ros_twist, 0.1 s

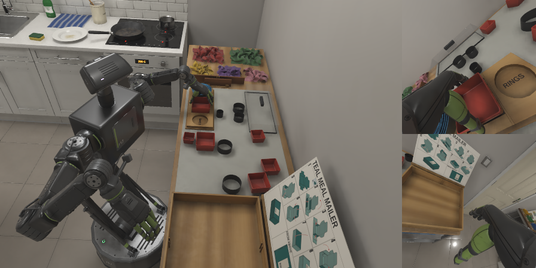R 433 -373 309, 0 0 -100, 100 0 0, 96, tips 15 -12 123, 21 106 124, 4 106 125, -13 107 122, -28 104 102. L 213 558 67, 3 0 -100, -92 -40 -3, 96, tips 15 18 121, 21 -107 124, 4 -104 126, -13 -105 122, -27 -99 105. Base. Camera 770 -729 1140, -28 67 -69, 90 43 5

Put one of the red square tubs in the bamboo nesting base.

right_twist: {linear: {x: 0.000, y: 0.000, z: 0.000}, angular: {x: 0.00, y: 0.00, z: 0.00}}
right_gripper: {position: 0.096}
right_thumb: {thumb_x: 0.000, thumb_y: 0.000, thumb_z: 0.000}
right_index: {index_x: 0.000, index_y: 0.000, index_z: 0.000}
right_middle: {middle_x: 0.000, middle_y: 0.000, middle_z: 0.000}
right_ring: {ring_x: 0.000, ring_y: 0.000, ring_z: 0.000}
right_little: {little_x: 0.000, little_y: 0.000, little_z: 0.000}
left_twist: {linear: {x: 0.001, y: -0.004, z: 0.045}, angular: {x: 0.00, y: 0.01, z: -0.04}}
left_gripper: {position: 0.096}
left_thumb: {thumb_x: 0.002, thumb_y: 0.018, thumb_z: -0.010}
left_index: {index_x: 0.000, index_y: -0.038, index_z: -0.019}
left_middle: {middle_x: 0.000, middle_y: -0.023, middle_z: -0.015}
left_ring: {ring_x: 0.000, ring_y: -0.024, ring_z: -0.010}
left_little: {little_x: 0.002, little_y: -0.020, little_z: -0.008}
cmd_vel: {linear: {x: 0.000, y: 0.000}, angular: {z: 0.00}}
